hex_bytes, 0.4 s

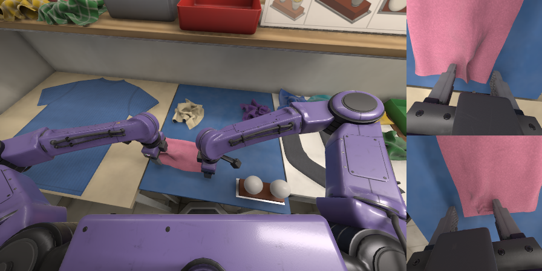R 25 545 191, 0 100 0, 20 0 98, 61. L -184 544 246, 0 100 0, -19 0 -98, 60. Base. Head 0 57. Camera 565, 0 84 54, 100 0 0

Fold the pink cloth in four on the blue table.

8268D07F781D7FD7FD6AE80371F7E98008008006DC800800800800800
